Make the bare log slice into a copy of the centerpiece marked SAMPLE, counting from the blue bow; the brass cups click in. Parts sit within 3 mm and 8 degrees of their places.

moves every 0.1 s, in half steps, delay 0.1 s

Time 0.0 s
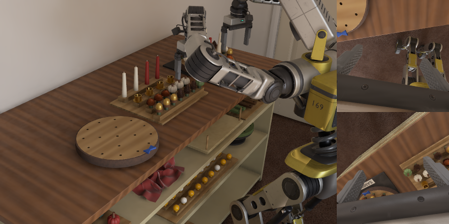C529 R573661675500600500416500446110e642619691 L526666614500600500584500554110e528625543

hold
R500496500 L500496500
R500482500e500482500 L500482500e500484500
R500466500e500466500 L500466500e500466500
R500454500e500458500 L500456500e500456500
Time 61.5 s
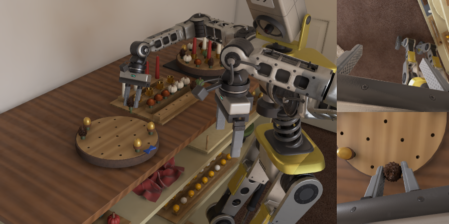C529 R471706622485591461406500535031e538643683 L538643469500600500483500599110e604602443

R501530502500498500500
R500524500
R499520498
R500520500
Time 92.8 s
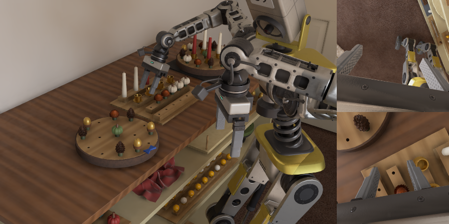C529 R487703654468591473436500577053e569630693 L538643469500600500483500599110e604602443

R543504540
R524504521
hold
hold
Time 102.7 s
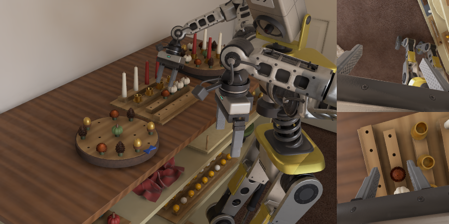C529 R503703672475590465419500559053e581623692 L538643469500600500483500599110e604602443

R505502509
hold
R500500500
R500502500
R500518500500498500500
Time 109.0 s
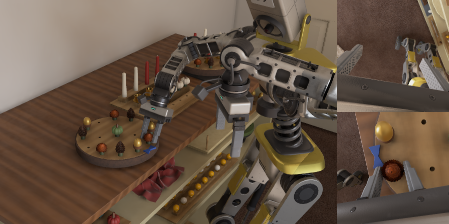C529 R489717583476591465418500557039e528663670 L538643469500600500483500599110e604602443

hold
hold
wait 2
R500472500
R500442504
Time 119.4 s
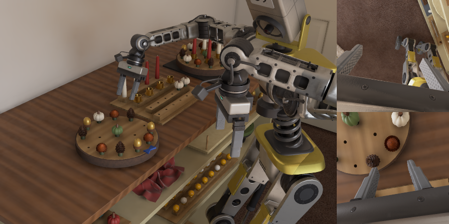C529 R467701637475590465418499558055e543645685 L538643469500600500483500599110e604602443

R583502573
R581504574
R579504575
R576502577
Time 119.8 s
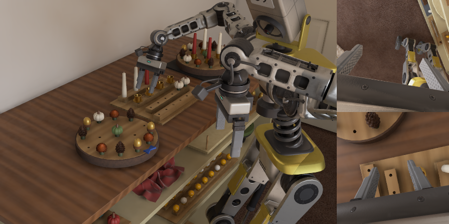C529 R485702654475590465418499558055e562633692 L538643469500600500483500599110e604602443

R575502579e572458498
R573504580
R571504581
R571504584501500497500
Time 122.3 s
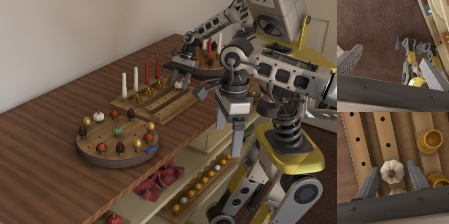C529 R519718695475591465419500558041e584624692 L538643469500600500483500599110e604602443

hold
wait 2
R500470500e520494495
R500438500
R494414497
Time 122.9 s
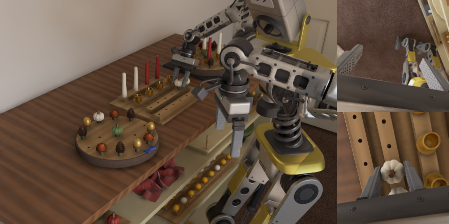C529 R519711695475591466419500559041e588622691 L538643470500600500483500599110e604602443

R482408489
R455430473
R427460456
R411482445
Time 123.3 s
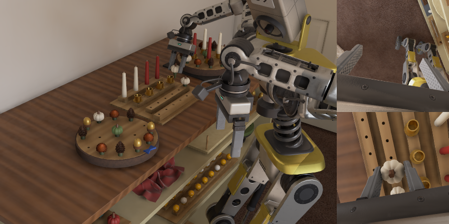C529 R512697691475591466419500558041e589618690 L538643469500600500483500599110e604602443

R409494441
R410498438
R413498436
R416498433
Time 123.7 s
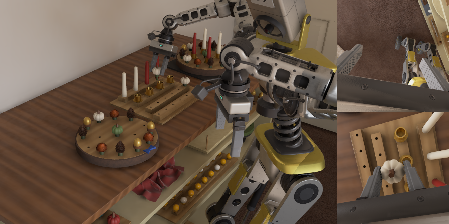C529 R492695677476591465419501558041e576623692 L538643469500600500483500599110e604602443

R418498429
R421496425
R424496423
R429498419
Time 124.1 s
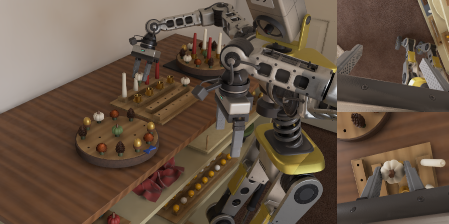C529 R475695661476591465419501558041e560634692 L538643469500600500483500599110e604602443

R434498416
R439498413e428534470
R441498409e426526464
R445496407e428526458
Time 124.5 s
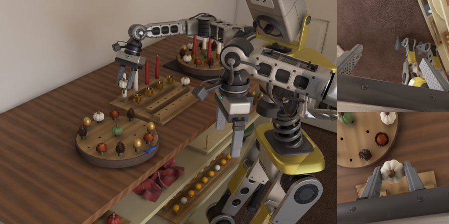C529 R460694642476591465419501558041e544644686 L538643469500600500483500599110e604602443

R450498404e428528451
R454498402
R460498401
R463498399
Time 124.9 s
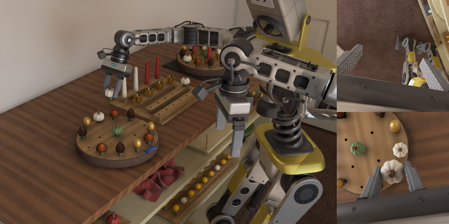C529 R450694620476591465419501558041e528650675 L538643469500600500483500599110e604602443

R467496397
R471498397
R476500396
R480504396
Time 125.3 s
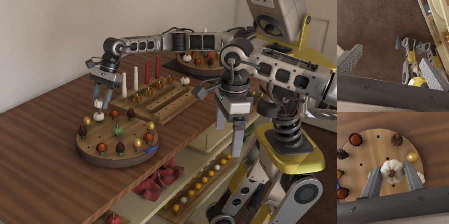C529 R443694597476591466419501558041e515652661 L538643469500600500483500599110e604602443

R484512403
R490532437
R496548472
R499536494
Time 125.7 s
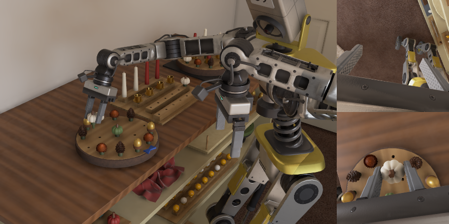C529 R441700580476591466419500558041e508655646 L538643469500600500483500599110e604602443

hold
hold
R490516483
R477534467
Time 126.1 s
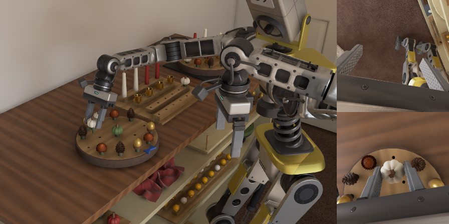C529 R440703578476591465419501558041e508656644 L538643470500600500483500599110e604602443

R478544469
R487546482501500502500
R496536493
R499524498
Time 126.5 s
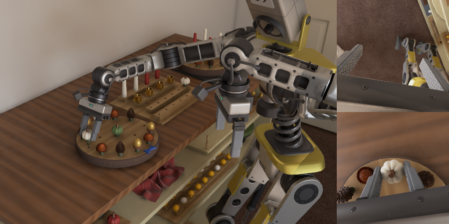C529 R437711574476591466419500558041e507659637 L538643469500600500483500599110e604602443

R499518498
R500520500
R500518500
R500514500
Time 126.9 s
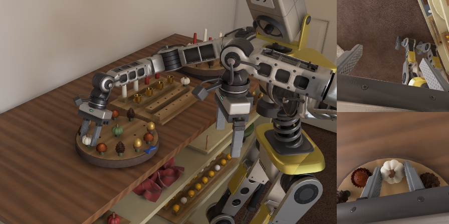C529 R436716573475591466419500558041e507661636 L538643469500600500483500599110e604602443

hold
R498502501
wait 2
R500502500500500500511
hold
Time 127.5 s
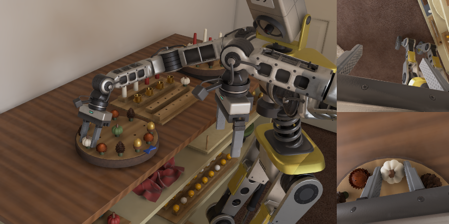C529 R436717573475591465419500558041e507662636 L538643469500600500483500599110e604602443

hold
hold
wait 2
R500468500
R503438505
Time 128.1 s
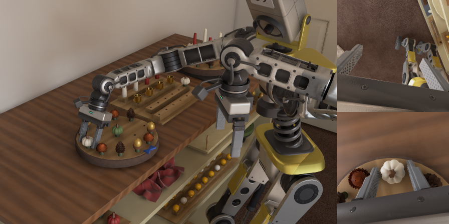C529 R436717573475591466419500558052e507662636 L538643469500600500483500599110e604602443

R520426523
R544436544500500500503
R562462564
R572490574
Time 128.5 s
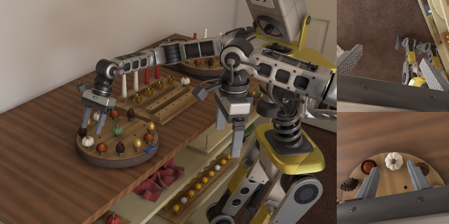C529 R443702580475590466419499558055e511656651 L538643469500600500483500599110e604602443

R577502578
R576502581
R575502584
R575502584
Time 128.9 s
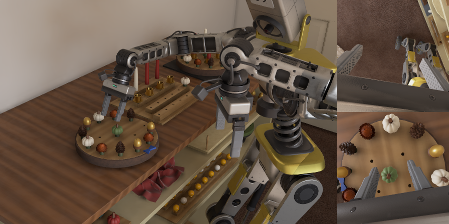C529 R457701596474590466419499558055e521655666 L538643469500600500483500599110e604602443

R573502585
R572502586
R570502587
R570502587
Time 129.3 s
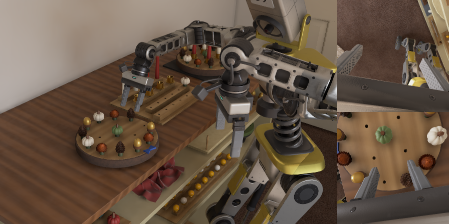C529 R472701615475590466419499558055e539649683 L538643469500600500483500599110e604602443

R568502588
R566502589
R564502588
R562502589
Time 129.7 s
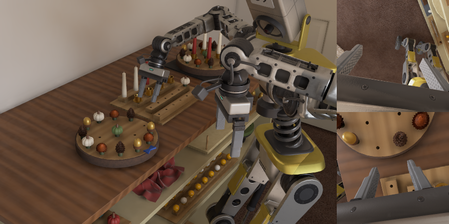C529 R489702637475590466419499558055e564631692 L538643469500600500483500599110e604602443

R561504592e578448499
R560502593e572458494
R558502594
R556504595
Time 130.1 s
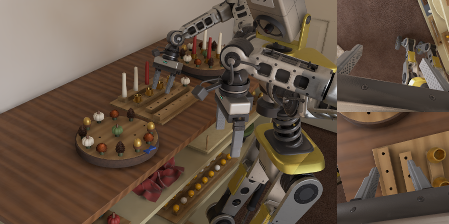C529 R500702655475590465419500559055e577622692 L538643469500600500483500599110e604602443

R553502597
R553502597
R553502597
R551504598
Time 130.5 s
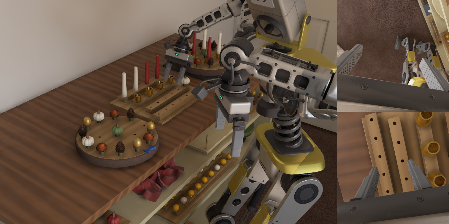C529 R513702679475590465419500559055e590617689 L538643469500600500483500599110e604602443

R549504599e526514497
R547502595
R540502579
R530502557
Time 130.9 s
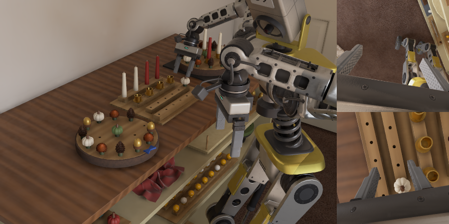C529 R523703698475590465419500558055e594620689 L538643469500600500483500599110e604602443

R515502531
hold
hold
hold
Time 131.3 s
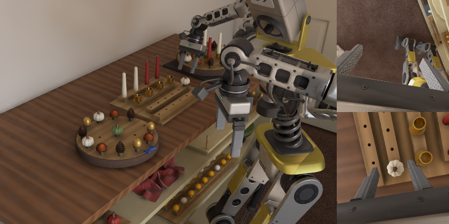C529 R527703706475590465419500558055e594621689 L538643469500600500483500599110e604602443

R500518500
R498536501
R497546499
R500548500
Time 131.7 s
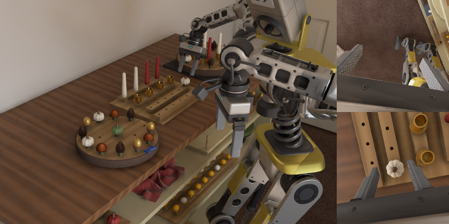C529 R526708706475590465419500558055e592623690 L538643469500600500483500599110e604602443

R500544500501500497500
R500536500
R498524501
R500512500
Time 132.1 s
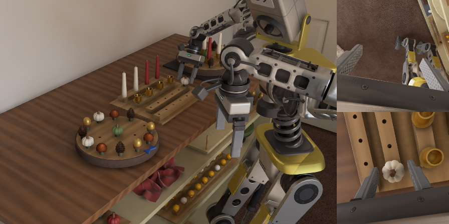C529 R526717706476591466419501558055e588626691 L538643469500600500483500599110e604602443

hold
hold
R500500500500500500460
R500500500500500500460
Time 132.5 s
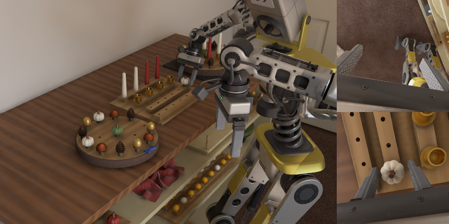C529 R526718706476591466419500558055e588626691 L538643469500600500483500599110e604602443

R500500500500500500460
R500500500500500500490
R500500500500500500490
R500500500500500500490
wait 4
R499468498
R493440492
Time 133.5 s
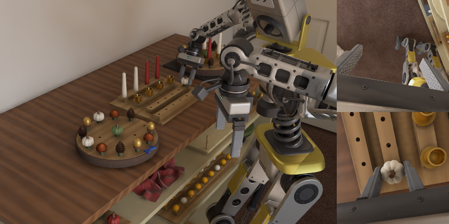C529 R526718706476591466419501558041e588626691 L538643469500600500483500599110e604602443

R473442465
R449462435
R437478418e485492502
R435488413e480502505
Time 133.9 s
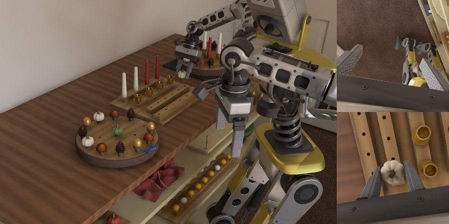C529 R520707698476591466419500558041e590621690 L538643469500600500483500599110e604602443

R437492409
R440492407
R444492405
R446492404
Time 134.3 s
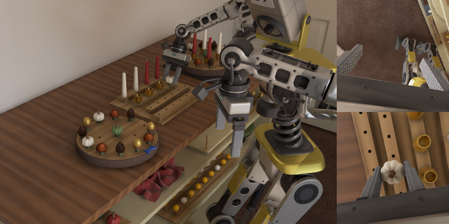C529 R507705678476591466419501558041e583621691 L538643469500600500483500599110e604602443

R449492402
R454492402
R457492400
R461494398500500500500
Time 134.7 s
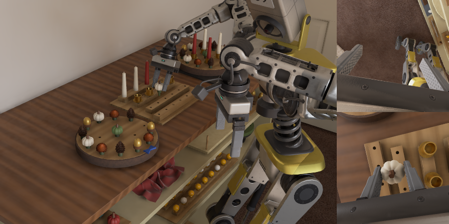C529 R496703656476591466419500558041e573625692 L538643469500600500483500599110e604602443

R462494397
R466494395
R470496395
R474498397
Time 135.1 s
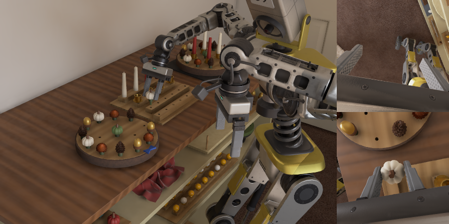C529 R487702630477591466418501558041e555639690 L538643469500600500483500599110e604602443

R477502414
R484508435e448528477
R492506465e472510488
hold
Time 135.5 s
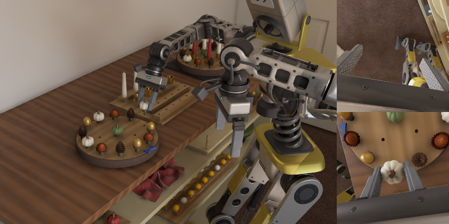C529 R484703614477591466419501558041e544645686 L538643469500600500483500599110e604602443

hold
hold
hold
hold
R500518500
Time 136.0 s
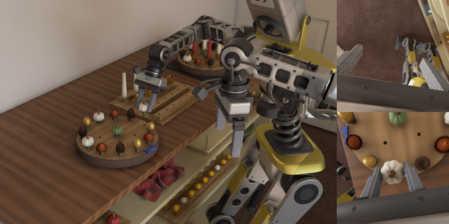C529 R483703613476591466419501558041e543646686 L538643469500600500483500599110e604602443

R501536502
R500540500
R500536500
R502528499
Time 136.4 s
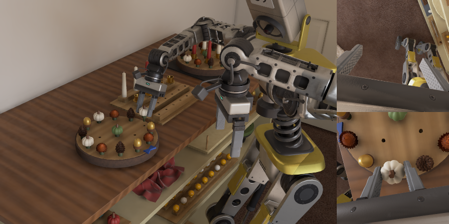C529 R483709613476591466419501558041e543647685 L538643469500600500483500599110e604602443

R502522499
R500520500
R501520502
R501518502
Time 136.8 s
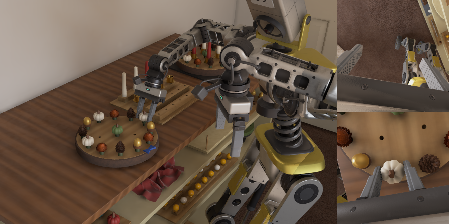C529 R483715613476591466419501558041e543649685 L538643469500600500483500599110e604602443

R500514500
hold
hold
hold
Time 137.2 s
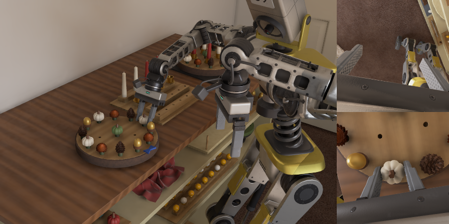C529 R483717613476591466419500558041e543650684 L538643469500600500483500599110e604602443

R500504500500498500511
hold
hold
hold
hold
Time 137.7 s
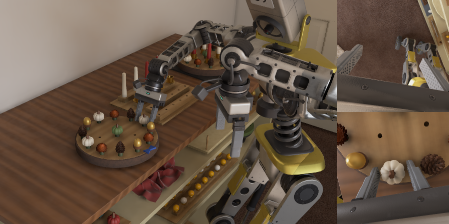C529 R483717613476591466418500557052e543650684 L538643469500600500483500599110e604602443

hold
R500472500
R499442503500502500500
R498430517500508500500
R495436535500514500500
